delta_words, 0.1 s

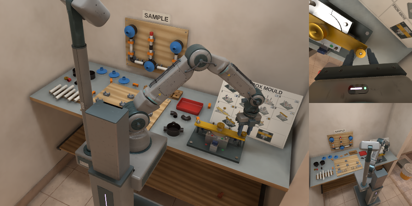R 496 909 1026, 0 100 0, 98 0 19, 40. Base. Camera 1868, 2 58 81, 100 -4 0

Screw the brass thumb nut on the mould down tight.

R near 1 tipaway 0 close 40 B500500500
